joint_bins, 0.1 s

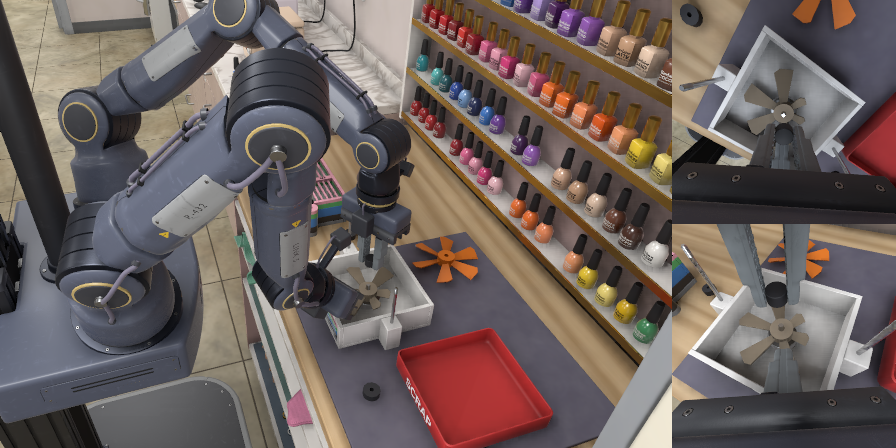R joints 13 37 -4 139 -30 -37 -21, 419 -171 66, 63 36 -69, 49 -87 0, 0. L joints -33 64 14 70 -31 65 -92, 465 -144 119, 0 0 -100, 49 -87 0, 21. Torso joints 530. Base. Camera 141 -803 755, 29 74 -61, 94 -34 3

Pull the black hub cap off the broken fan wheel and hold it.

128 123 129 129 127 131 130 0 127 125 129 126 129 132 127 0 128 128 128 128
